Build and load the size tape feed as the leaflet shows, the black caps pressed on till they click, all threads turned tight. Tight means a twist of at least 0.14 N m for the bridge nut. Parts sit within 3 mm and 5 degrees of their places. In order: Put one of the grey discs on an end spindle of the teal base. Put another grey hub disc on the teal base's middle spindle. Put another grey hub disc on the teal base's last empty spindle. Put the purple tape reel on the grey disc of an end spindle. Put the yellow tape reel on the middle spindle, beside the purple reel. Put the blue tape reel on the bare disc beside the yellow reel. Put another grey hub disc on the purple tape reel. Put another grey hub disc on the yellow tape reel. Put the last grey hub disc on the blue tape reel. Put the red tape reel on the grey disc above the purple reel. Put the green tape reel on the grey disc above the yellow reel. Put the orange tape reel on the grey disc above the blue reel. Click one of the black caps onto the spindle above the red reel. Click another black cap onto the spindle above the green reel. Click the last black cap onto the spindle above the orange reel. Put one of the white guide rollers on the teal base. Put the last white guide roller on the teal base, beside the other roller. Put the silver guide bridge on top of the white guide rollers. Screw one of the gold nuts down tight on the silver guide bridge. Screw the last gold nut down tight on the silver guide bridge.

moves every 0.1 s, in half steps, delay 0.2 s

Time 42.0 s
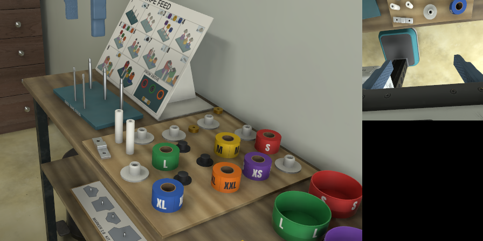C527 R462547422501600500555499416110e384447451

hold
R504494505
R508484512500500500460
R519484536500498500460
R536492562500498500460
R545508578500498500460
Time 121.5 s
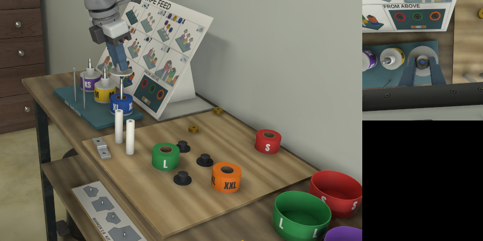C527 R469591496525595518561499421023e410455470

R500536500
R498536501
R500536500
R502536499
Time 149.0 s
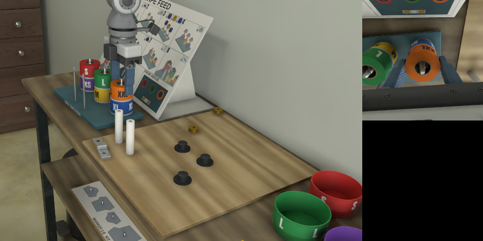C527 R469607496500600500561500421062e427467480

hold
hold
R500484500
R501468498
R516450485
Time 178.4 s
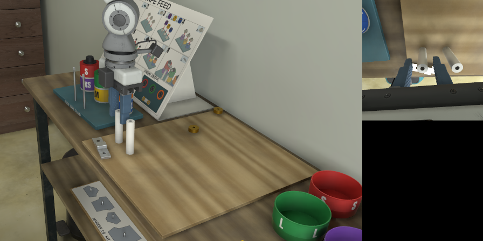C527 R473609458500600500561500421036e432467458

hold
R498500501
hold
hold
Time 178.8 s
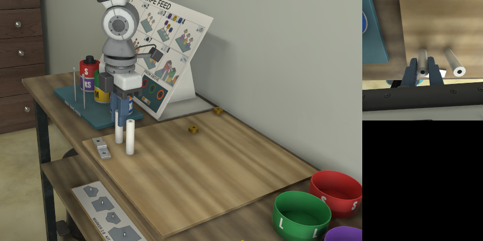C527 R473611458500600500561500421018e434468457

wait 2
R500486500
R499466502
R491444511
R482430524
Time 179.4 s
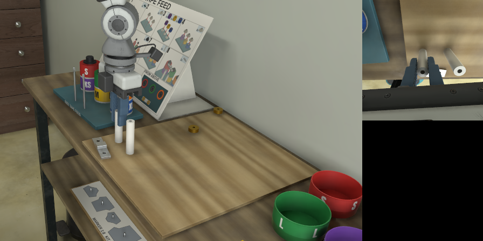C527 R473610458500600500561500421018e433468458

R464434546
R451448565
R443456576498500501500
R443458576
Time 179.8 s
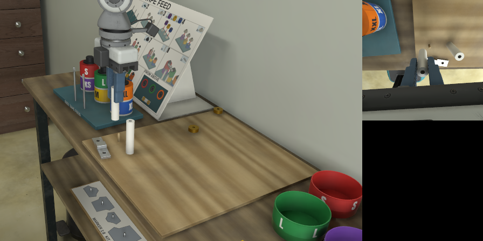C527 R469597464500600500561500421018e420459460

R441458576
R441460576
R442464578
R442470578
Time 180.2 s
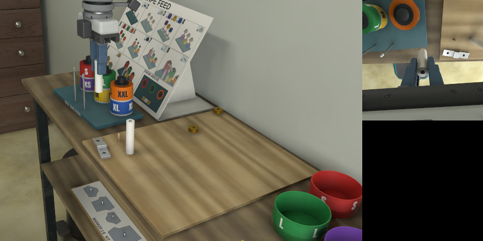C527 R456587480501600499561499421018e405452467

R445480573
R449490567
R460500556
R469506543
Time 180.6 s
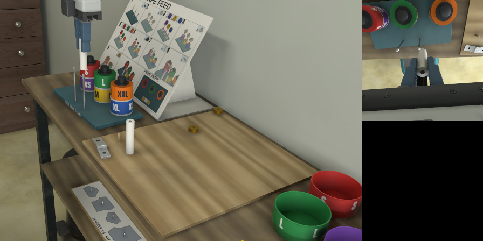C527 R444581497500600499561499421018e394449470

R480506529
R486504517
R494502508
hold
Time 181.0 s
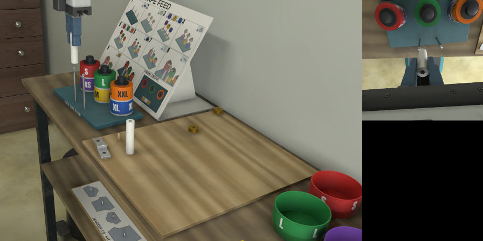C527 R437581507500600500561500421018e392449473

hold
hold
R500508500501500498500
R501518502
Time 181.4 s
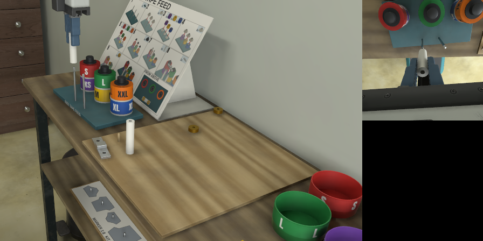C527 R436582508500600500561500421018e392449473

R501520502
R500522500
R500526500
R500534500
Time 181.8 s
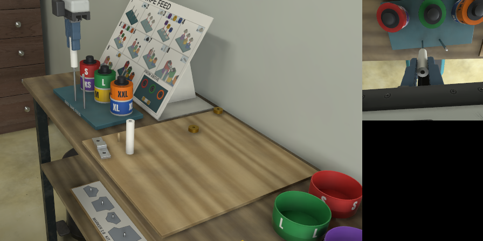C527 R436585508501600500561500421018e394450475

R500552500
R500570500
R501576502
R501572502
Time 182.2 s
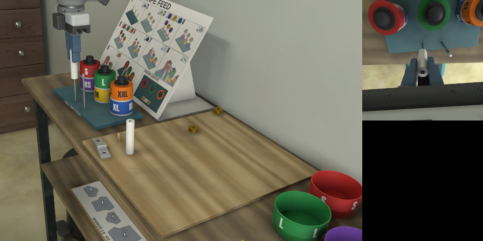C527 R436595508501600500561500421018e400453480

R500554500
R500534500
R500514500
hold
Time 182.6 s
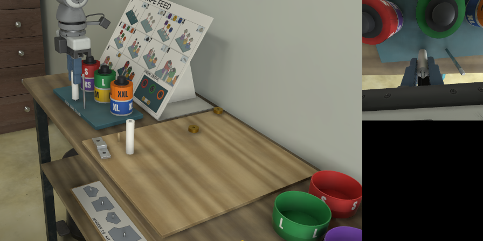C527 R436609508501600500561500421018e412461490

hold
R500500500500500500514
hold
hold
hold
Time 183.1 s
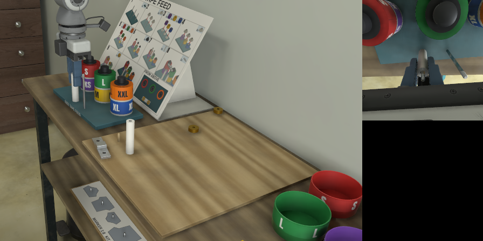C527 R436610508501600501561500421018e414463491

hold
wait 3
R500484500
R499466498
R503438495
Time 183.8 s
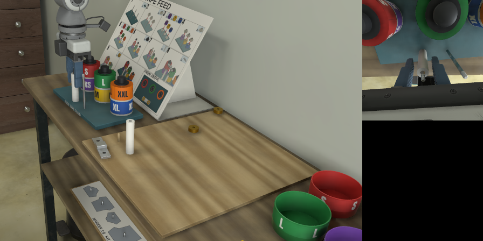C527 R436610509501600500561500421032e414463491

R507418489
R522420468
R540436446500500500503
R554460429
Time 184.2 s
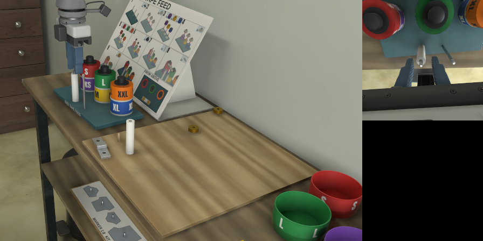C527 R437600508501600501561500421032e404455483

R560480421
R561492417
R563498416498500501500
R564502416
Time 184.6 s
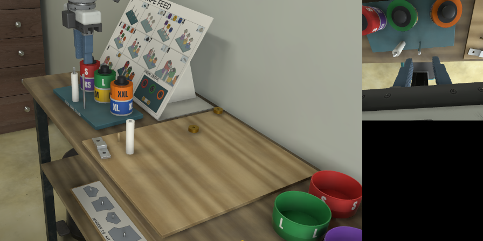C527 R447588493501600501561500421035e401451471

R562504414
R562506414
R563510416
R563520416
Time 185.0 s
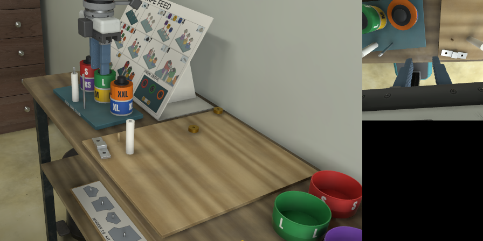C527 R460587475500600501561500421035e407453464

R559530419498500501500
R552538430
R543540441
R530534460
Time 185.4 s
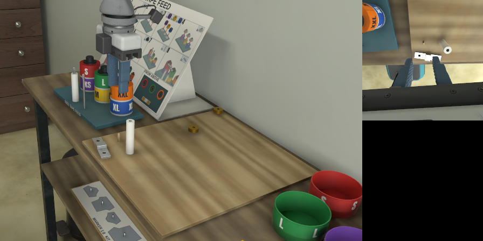C527 R473591456500600500561500421035e418458456

R518522476
R507510489
hold
hold
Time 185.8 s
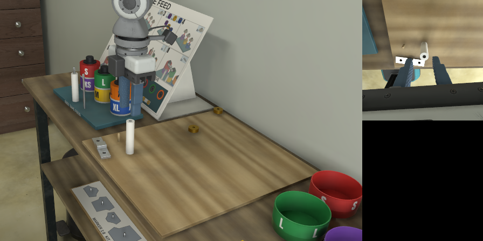C527 R480598447500600500561500421035e427463452

R501510502
R501522502
R500540500
R500552500
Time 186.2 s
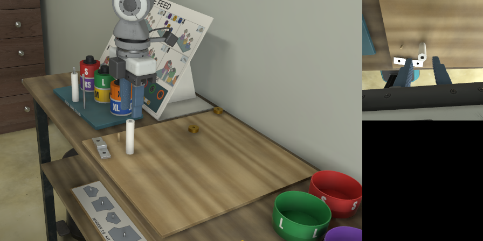C527 R481599446500600500561500421035e428464451

R498548501
R500534500500500500477
R500518500
R500508500
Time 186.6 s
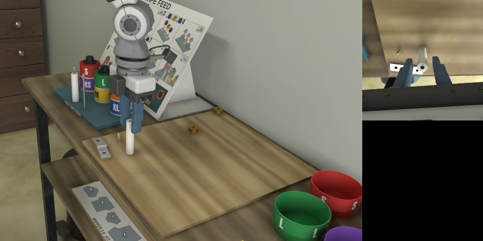C527 R481608446500600500561500421035e435469451

hold
hold
hold
hold
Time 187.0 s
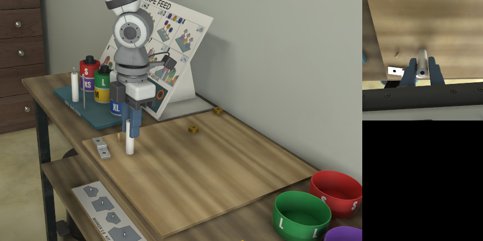C527 R481611447500600500561500421020e437471451

hold
R500484500
R499468502
R491446511
R480432525
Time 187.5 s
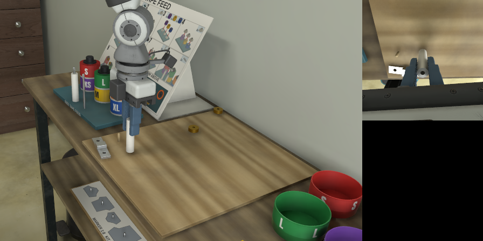C527 R481609447500600500561500421018e436470451

R463440549
R447460568
R444470577
R443472580
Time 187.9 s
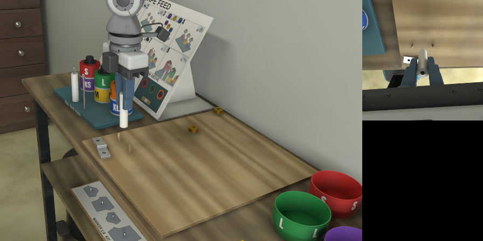C527 R476598452500600500561499421018e425462455

R441472581
R442472578
R442472578
R442472578
